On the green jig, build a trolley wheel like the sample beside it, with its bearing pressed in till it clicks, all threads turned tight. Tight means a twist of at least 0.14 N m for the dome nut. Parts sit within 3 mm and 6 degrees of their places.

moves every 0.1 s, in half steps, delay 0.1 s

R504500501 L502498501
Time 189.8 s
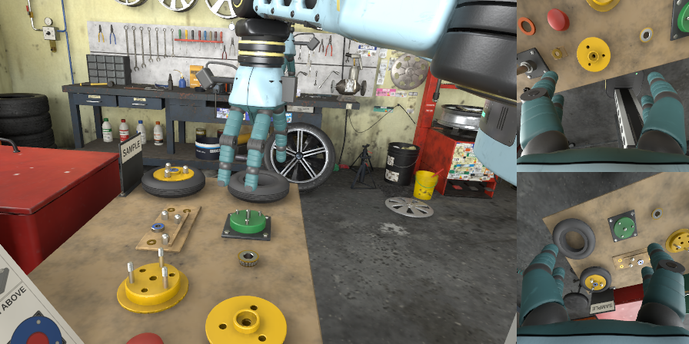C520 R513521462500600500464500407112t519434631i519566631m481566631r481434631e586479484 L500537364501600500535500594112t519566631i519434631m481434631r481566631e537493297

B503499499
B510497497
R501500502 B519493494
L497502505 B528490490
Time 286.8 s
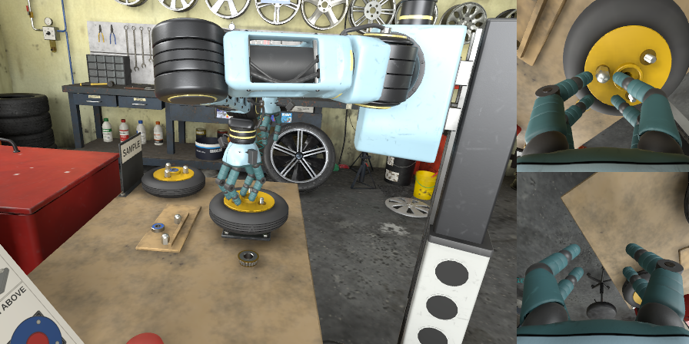C520 R510564513500600500450500413058t518463631i519537631m481537631r481463631e577494548 L494580434500600500572500569025t518520631i519479631m481480631r481520631e479505362

L509500520500352500500e495510522
L504500523500352500500
L499498522500352500500
L494500520500352500500
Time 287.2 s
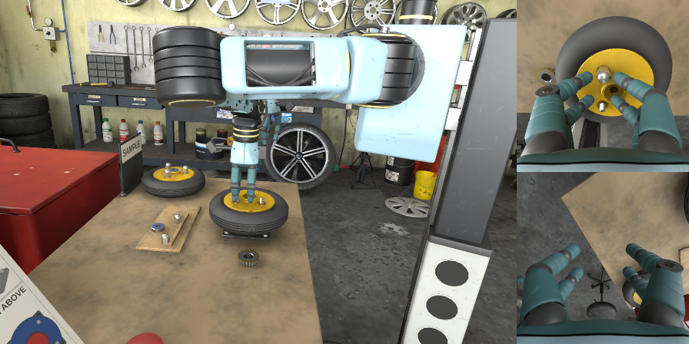C520 R510564513500600500450500413058t518463631i519537631m481537631r481463631e577494548 L495580438500600500493500600025t518520631i519479631m481480631r481520631e478506366

L489500518501352502500
L484500514501352502500e498506510
L481498511503352501500
L479498507502352499500
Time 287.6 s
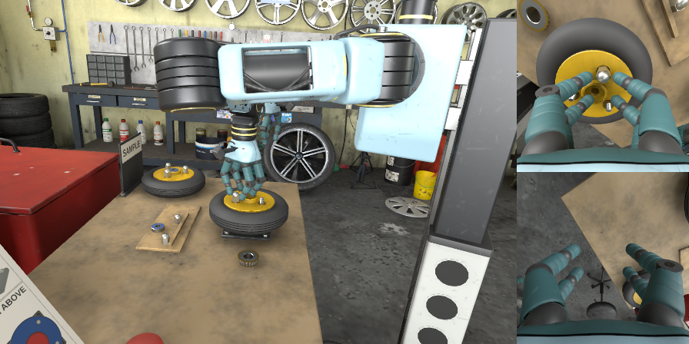C520 R510564513500600500450500413058t518463631i519537631m481537631r481463631e577494548 L493581441500600500419500559025t518520631i519479631m481480631r481520631e478509368

L478498501502352499500
L479500497500352500500
L480500489500352500500e503508492
L482500490500378500500
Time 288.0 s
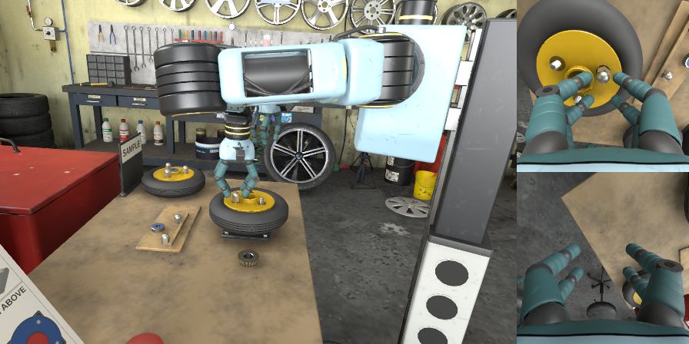C520 R510564513500600500450500413058t518463631i519537631m481537631r481463631e577494548 L490581442500600500403500476025t518520631i519479631m481480631r481520631e478511368

L490498493500424500500
L498498496
hold
hold
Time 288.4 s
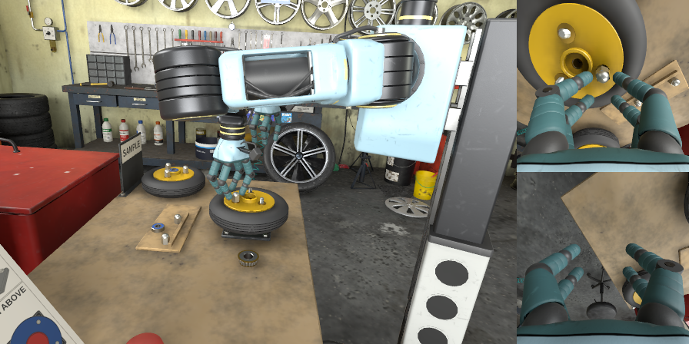C520 R510564513500600500450500413058t518463631i519537631m481537631r481463631e577494548 L487580441500600500430500429025t518520631i519479631m481480631r481520631e478511367

hold
L502500499500502500500t500495500i500504500m500504500r500496500
hold
L502500499500504500500t500495500m500504500
L504500500500512500500t500497500i500504500m500504500r500496500
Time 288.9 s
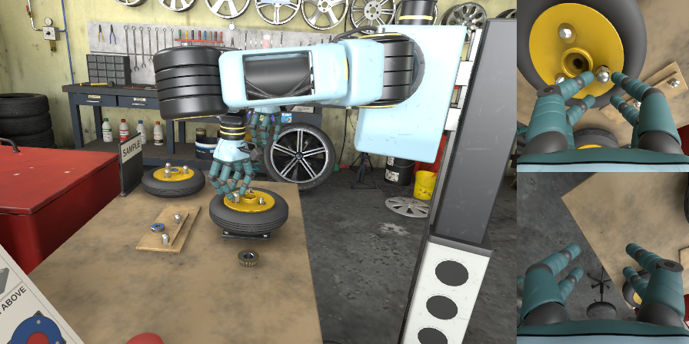C520 R510564513500600500450500413058t518463631i519537631m481537631r481463631e577494548 L487580441500600499430500429019t518517631i519482631m481482631r481518631e478511367

L508498503500548500500t500499500i500500501m500501500r500500501
L514498507500588500500t500493497i500509497m500509497r500491497
L519498507500620500500t500486494i500519492m500518492r500482492
L522500505500634500500t500481491i500527485m500526486r500474486e497490512
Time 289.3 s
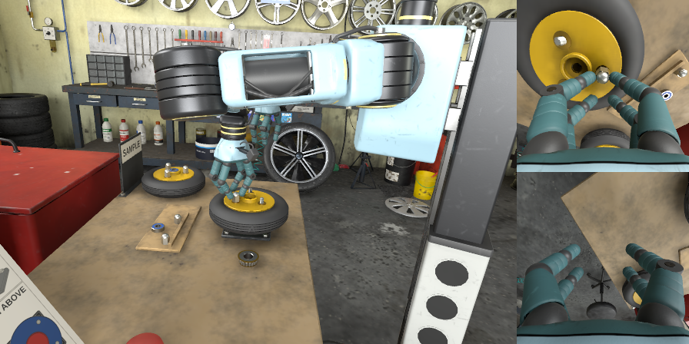C520 R510564513500600500450500413058t518463631i519537631m481537631r481463631e577494548 L488580442500600499415500447016t518515631i519484631m481486630r481514631e478511367

L525498502500638500500t500483492i500525487m500518490r500482490e497488508
L525498497500640500500i500524488m500514492r500486492e497486503
L524500491500640500500t500484493i500522489m500513493r500487493e499492498
L523500487500642500500t500485494i500521490m500513494e499488494
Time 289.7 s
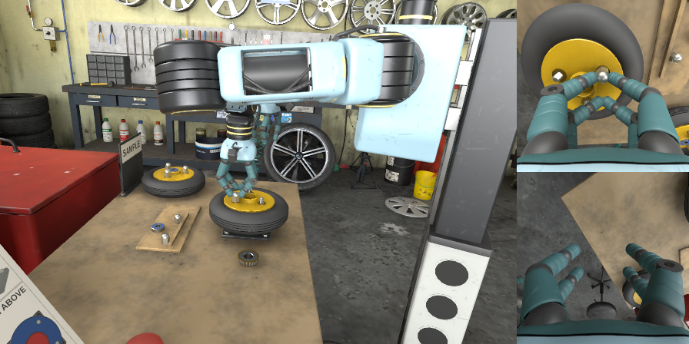C520 R510564513500600500450500413058t518463631i519537631m481537631r481463631e577494548 L492580442500600500403500524011t518513630i519486630m481495627r481505627e478509369

L519500483500642500500m500512494r500488494
L517500479500642500500i500520491
L512500477500640500500t500486494m500511494r500489494
L507500477500640500500i500519492m500510495r500489495
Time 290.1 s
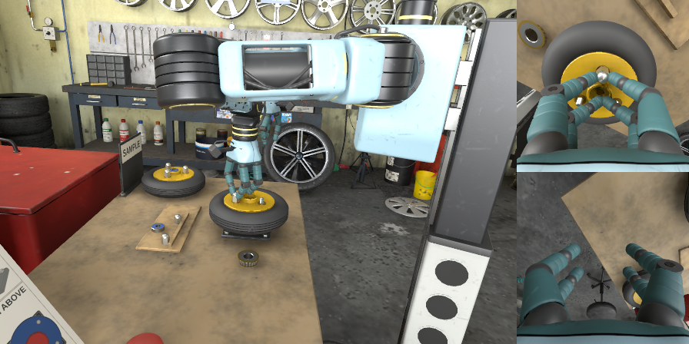C520 R510564513500600500450500413058t518463631i519537631m481537631r481463631e577494548 L495580440500600500453500588011t518513630i519486630m481494627r481506627e478508367

L502500475500640500500t500487495i500518492r500490495e503484479
L498500477500642500500i500517492m500509495
L494500476500642500500t500488495i500517493m500509496r500491496
L489500481500642500500i500516493m500508496r500492496
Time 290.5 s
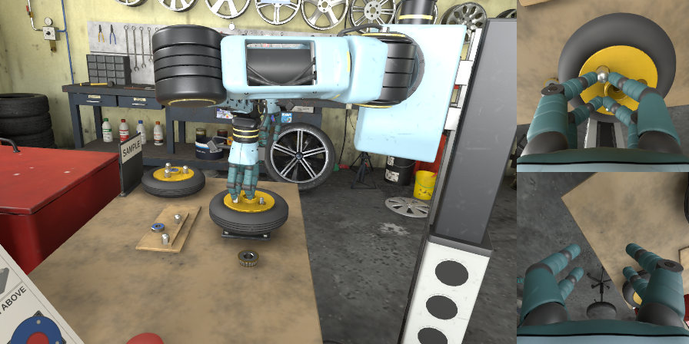C520 R510564513500600500450500413058t518463631i519537631m481537631r481463631e577494548 L495580436500600500533500594011t518513630i519486630m481494627r481506627e478505364

L485500482500640500500t500489496m500507497
L483500486500640500500i500515494r500493497
L481500491500642500500t500490496m500506497e500490496
L479500497501642502500i500514494r500494497e502488504
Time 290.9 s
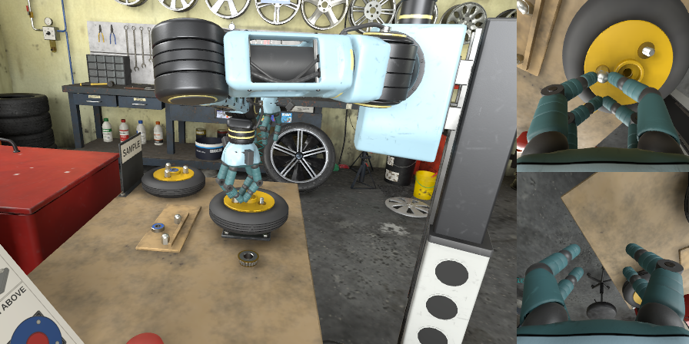C520 R510564513500600500450500413058t518463631i519537631m481537631r481463631e577494548 L492580433501600500596499529011t519513630i519486630m481494628r481506628e479504360

L478500501501642502500t500491497i500514495m500505498r500495498e499490507
L480498505499634503500i500513495e497490508
L486498504498596501500t500492497m500504498r500496498
Li500512495m500503498r500497498
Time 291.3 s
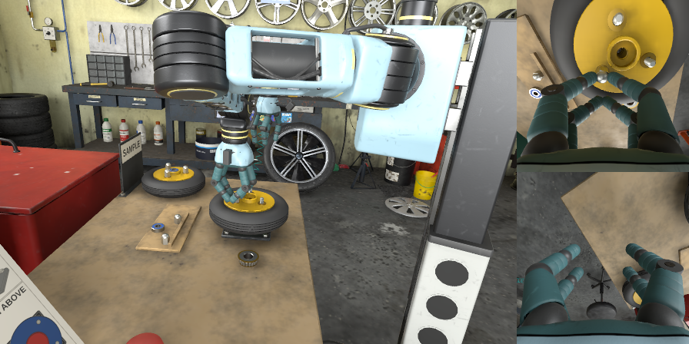C520 R510564513500600500450500413058t518463631i519537631m481537631r481463631e577494548 L489580434501600500591500459011t519513631i519485630m481494628r481506628e479502361

L498500501t500493498i500510496m500502499r500498499
Lt500494498m500501500r500499500
hold
Li501509497
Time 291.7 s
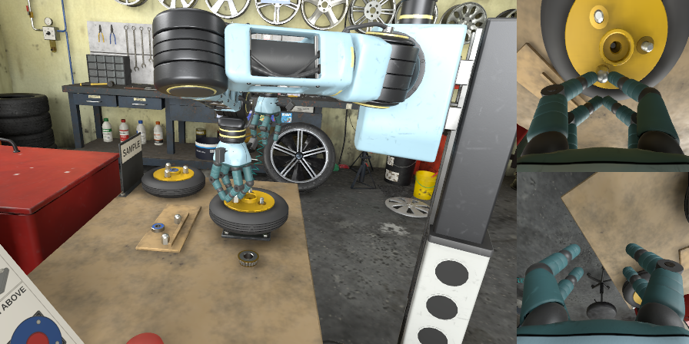C520 R510564513500600500450500413058t518463631i519537631m481537631r481463631e577494548 L488580434500600500580499440012t519513631i519485630m481493628r481507628e479502362

Lt500497499i500505499
Lt500499500i500500499m500500499r500500499
L501500497500498500500t500502500i500498500m500498500r500502500
L501500497500496500500t500504500i500496500m500496500r500504500
L505500498498472501500t500504500i500496500m500496500r500504500
L513498494495432502500
L520498495491396504500t500502500i500499500m500495501r500505501
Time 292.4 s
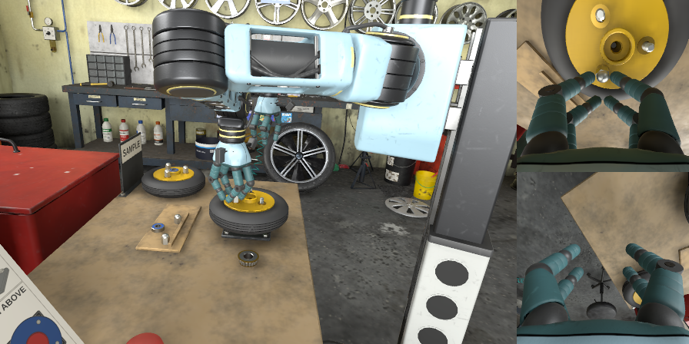C520 R510564513500600500450500413058t518463631i519537631m481537631r481463631e577494548 L488581434500600499585499447021t519518631i519481631m481489628r481510628e479502362

L523498496488372503500m500494502r500506502
Re497502499 L522498501487364501500m500494502r500507502e494502525
L521496503488360499500m500495502r500505502
L519496507489360496500
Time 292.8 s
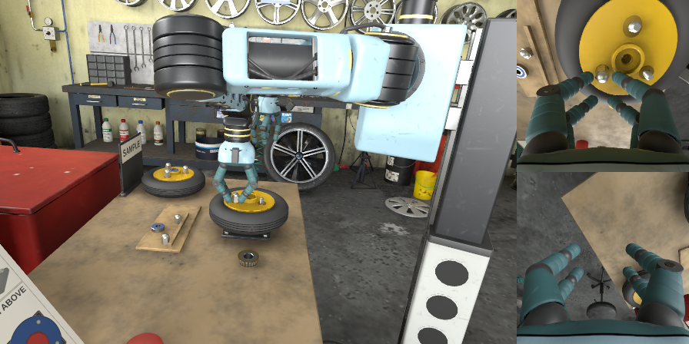C520 R510564513500600500450500413058t518463631i519537631m481537631r481463631e577494548 L491580433501600494600499507023t519519631i519481631m481484630r481516630e478503364

L518496511490360493500r500502501
L515498513491360491500
L512498517492360488500m500499500e500506496
L507498516494360487500
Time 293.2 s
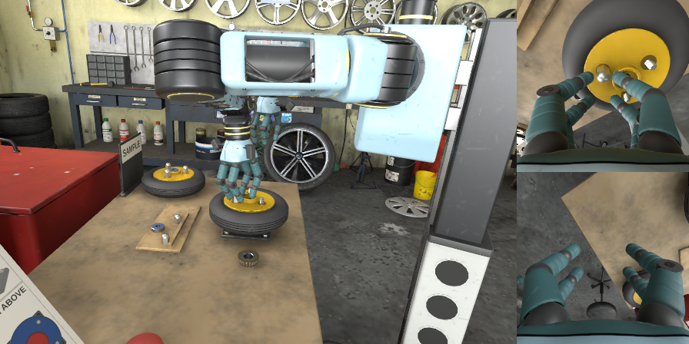C520 R510564513500600500450500413058t518463631i519537631m481537631r481463631e577494548 L494580435513599493554499584023t519519631i519481631m481482631r481519631e478505366

L501498517498358486500
L499498516500358487500
L496502515503360488500
L495508513504360489500e513506457
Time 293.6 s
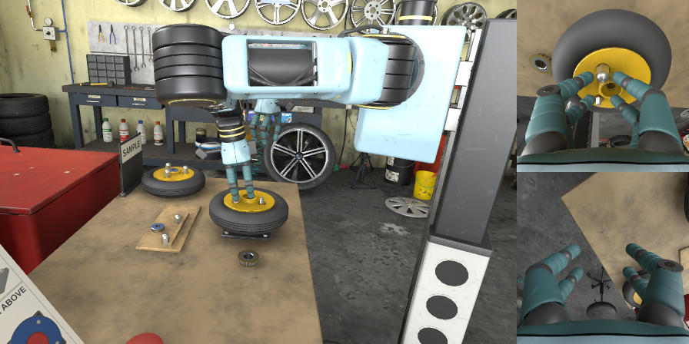C520 R510564513500600500450500413058t518463631i519537631m481537631r481463631e577494548 L495580438521598504484499599023t519519631i519481631m481481631r481519631e479506362

L490510511504360494500e513506466
L493508510503384497500e509502476
L495506504502428499500
L499502503
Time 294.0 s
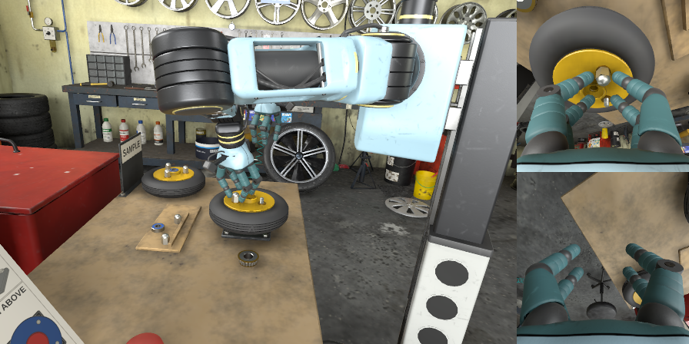C520 R510564513500600500450500413058t518463631i519537631m481537631r481463631e577494548 L493581441515597521418500557023t519519631i519481631m481481631r481519631e481507356

hold
hold
hold
L501498497500502500500t500495500i500504500m500504500r500495500
L501498497500504500500
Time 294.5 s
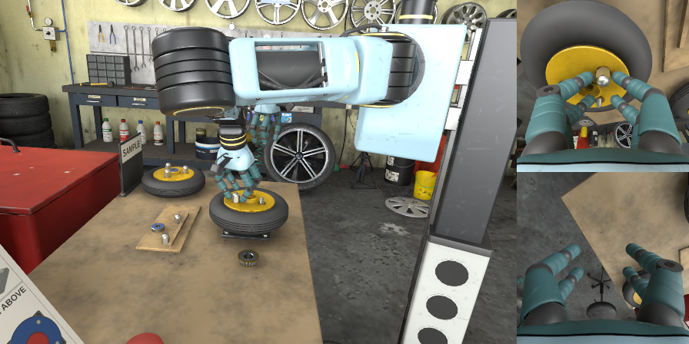C520 R510564513500600500450500413058t518463631i519537631m481537631r481463631e577494548 L492582441512597523411500546023t519519631i519481631m481481631r481519631e481507355

Lt500495500m500504500r500495500
L502500499500504500500t500499500i500504501m500504501r500495500
L502500499500504500500m500504501r500495500
L504500498500510500500i500499500m500505500
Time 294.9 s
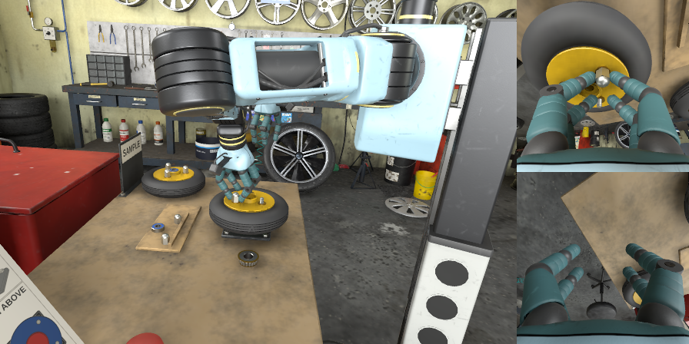C520 R510564513500600500450500413058t518463631i519537631m481537631r481463631e577494548 L492581441512597523412500548015t519515631i519484631m481486631r481513631e481507355

L505500496500540500500t500491497i500510496m500510496r500490496
L507500492500572500500t500478489i500530483m500527483r500473483
L509500491500596500500t500469481i500542469m500538469r500462469
L510498489501604502500i500542468m500534472
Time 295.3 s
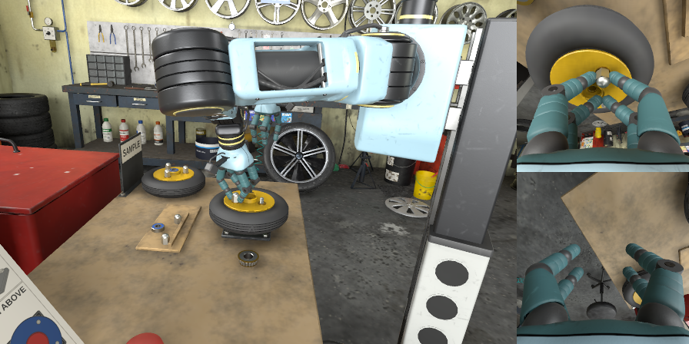C520 R510564513500600500450500413058t518463631i519537631m481537631r481463631e577494548 L493582441517597520423500563012t519514631i519486631m481494629r481505629e481507356

L509498487501600502500r500467472
L508498488501590502500t499471482i500543466m500534471r500466471e490494531
L504498489500574500500t499470481i500544465r500466470
L503498492500558500500
